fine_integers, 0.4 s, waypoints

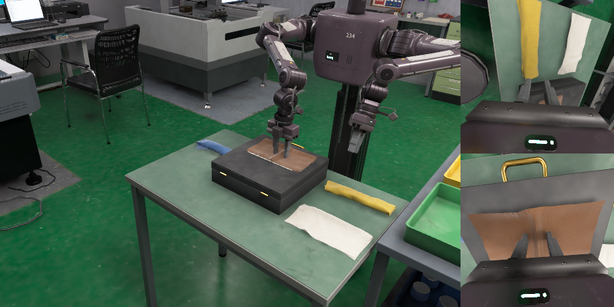R 550 26 104, 0 0 -100, 1 100 0, 37. L 445 256 162, 42 -1 -91, 91 -1 42, 26. Base. Camera 1622 733 797, -65 -58 -48, -67 74 1
54976,2649,10403,121,31396,6,3678,44515,25607,16236,19856,19709,4336,2603,0,0,0

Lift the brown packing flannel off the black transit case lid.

54965,2589,10123,120,31407,-10,2817,44551,25601,16232,19856,19712,4334,2604,-3,-4,0
